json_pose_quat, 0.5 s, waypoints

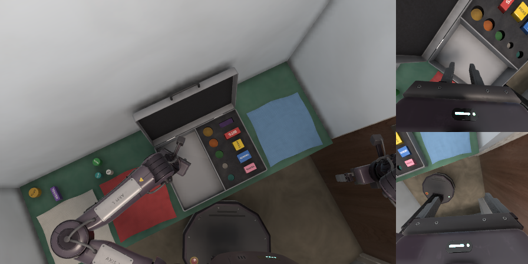R 388 -328 1135, 0 0 -100, 26 -97 0, 110. L 442 248 944, 23 -13 -97, -49 -87 0, 35. Base. Camera 335 175 2110, 18 0 -98, 2 -100 0
{"right": {"position": [0.388, -0.328, 1.135], "rotation": [0.001, -0.991, -0.130, 0.001], "gripper": 0.110}, "left": {"position": [0.442, 0.248, 0.944], "rotation": [0.033, 0.960, -0.249, 0.127], "gripper": 0.035}, "base": [0.000, 0.000, 0.000]}

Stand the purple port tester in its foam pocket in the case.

{"right": {"position": [0.388, -0.327, 1.134]}, "left": {"position": [0.368, 0.430, 0.945], "rotation": [0.006, 0.990, -0.035, 0.133]}}
